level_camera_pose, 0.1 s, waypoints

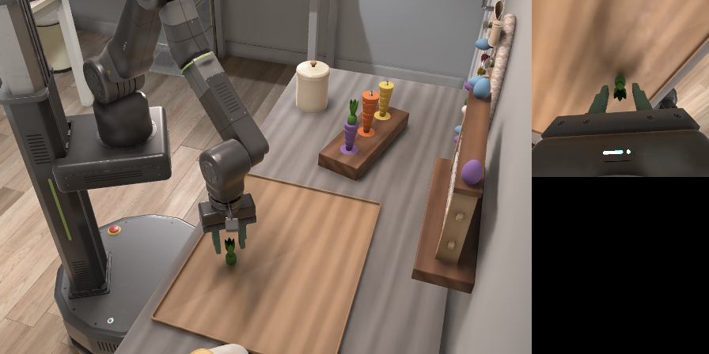R -88 874 814, 0 100 0, -96 0 -27, 42. Base. Camera 934, -1 64 77, 100 1 0
R478718454500600500404500473042 B500500500

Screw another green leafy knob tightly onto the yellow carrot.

R478728454500600500403500474042
